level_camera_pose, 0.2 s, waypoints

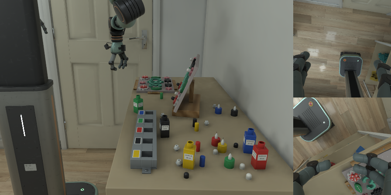R -151 307 1321, 1 100 0, 48 -1 88, 39, tips 0 -29 130, 12 27 131, -12 28 131. L -702 133 1621, 0 100 0, 100 0 5, 126, tips 0 75 145, 12 -74 147, -12 -74 147. Base. Camera 420, 0 33 94, 100 0 0
R462577580501600500548499588039t500500500i500500500m500500500 L325533655500600500600500505126t500500500i500500500m500500500 B500500500

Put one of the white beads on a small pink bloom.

R462577580501600500547499588039i500501500 L324533655 B496496486
